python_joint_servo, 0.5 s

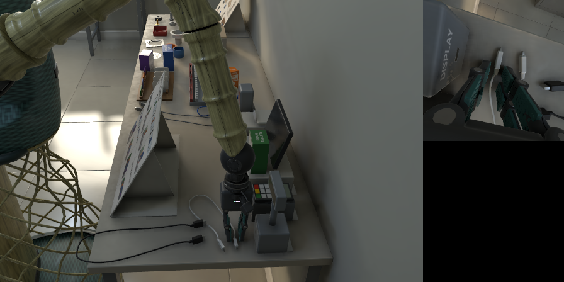R joints 125 11 -20 107 8 -17 73, 642 -504 22, -3 -14 -99, -98 19 0, 22. Torso joints 731. Base. Camera 393 -1217 853, 20 79 -58, 97 -24 1
arm.servo_j([2.177, 0.192, -0.351, 1.867, 0.146, -0.289, 1.271])
arm.gripper.move(0.022)
torso.move(0.731)
base.move(0.000, 0.000, 0.000)

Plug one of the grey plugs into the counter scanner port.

arm.servo_j([2.230, 0.176, -0.362, 1.894, 0.137, -0.314, 1.255])
arm.gripper.move(0.050)
